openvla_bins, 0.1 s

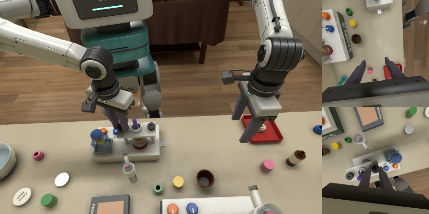R -137 67 609, 4 65 76, -91 -28 29, 27. L 246 63 548, 4 65 76, -2 -76 65, 72. Base. Camera 663, -4 -65 -76

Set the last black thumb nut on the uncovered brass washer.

128 128 128 129 155 160 1 128 128 128 128 128 128 144 128 128 128
